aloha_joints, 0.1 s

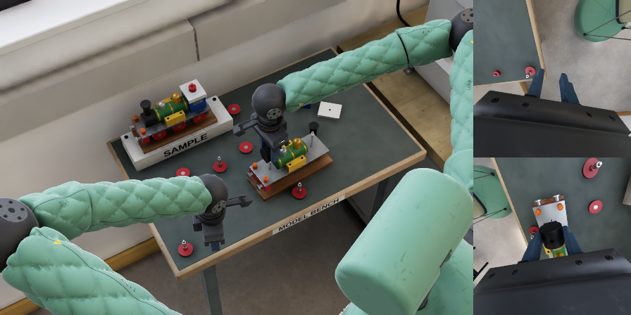R joints 93 58 -109 119 -97 75 -19, 663 -280 153, 0 0 -100, 98 -17 0, 40. L joints 115 21 -130 127 92 -52 151, 555 11 172, 1 0 -100, -82 58 -1, 31. Torso joints 805. Base. Camera -73 438 1552, 45 -37 -81, -67 -74 -4
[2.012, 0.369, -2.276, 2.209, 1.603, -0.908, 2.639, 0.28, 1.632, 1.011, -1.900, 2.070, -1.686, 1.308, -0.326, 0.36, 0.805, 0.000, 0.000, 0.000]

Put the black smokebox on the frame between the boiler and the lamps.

[2.012, 0.369, -2.276, 2.209, 1.602, -0.908, 2.639, 0.28, 1.629, 1.013, -1.900, 2.074, -1.692, 1.304, -0.319, 0.29, 0.805, 0.000, 0.000, 0.000]
